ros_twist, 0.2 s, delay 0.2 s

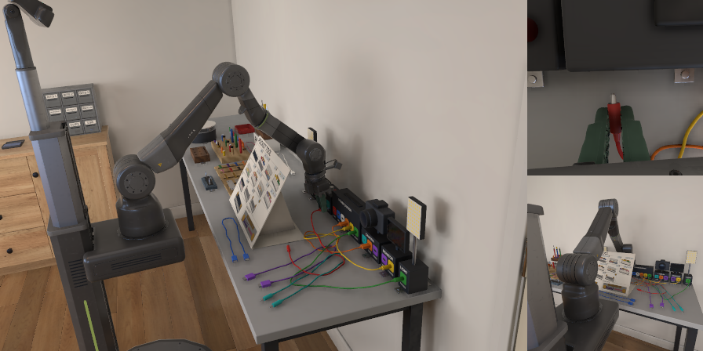R 691 -37 861, 18 0 -98, 0 -100 0, 11. Base. Camera 25 -1458 1619, 28 89 -37, 94 -33 -7

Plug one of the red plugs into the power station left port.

twist: {linear: {x: 0.003, y: 0.002, z: -0.006}, angular: {x: 0.00, y: 0.00, z: 0.00}}
gripper: {position: 0.000}
cmd_vel: {linear: {x: 0.000, y: 0.000}, angular: {z: 0.00}}
